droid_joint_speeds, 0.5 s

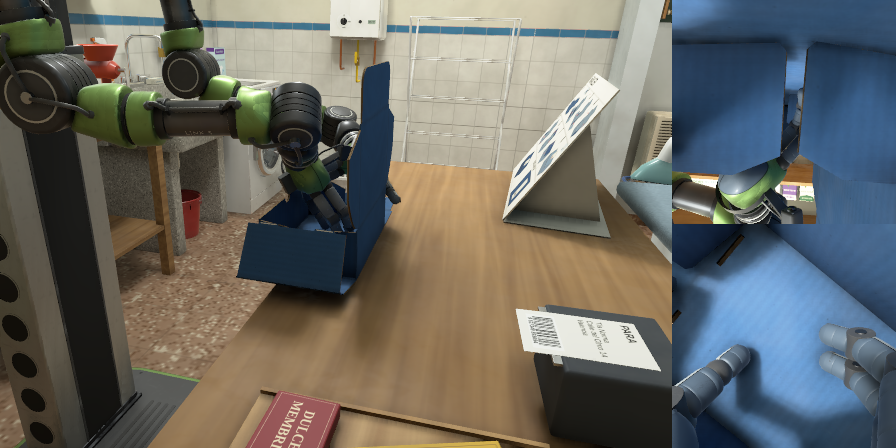R joints -14 6 86 43 -91 53, 515 -8 882, 35 25 -90, 68 -73 7, 52, tips 0 -35 145, 12 34 147, -12 34 146. L joints 7 1 78 76 -56 161, 512 63 915, -4 -91 -42, 100 -5 2, 126, tips 0 100 129, 12 -84 140, -12 -89 137. Torso joints 740. Base. Camera 715 -779 1206, -23 90 -37, 97 25 3

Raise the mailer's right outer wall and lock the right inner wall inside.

[0.00, -0.02, 0.20, 0.00, -0.13, 0.13, 0.52, 0.000, -0.002, 0.002, 0.000, 0.000, 0.000, 0.000, 0.000, 0.000, 0.00, -0.01, 0.01, 0.00, 0.00, 0.00, 0.00, 0.000, 0.000, 0.000, 0.000, 0.000, 0.000, 0.000, 0.000, 0.000, 0.000, 0.000, 0.000, 0.000]
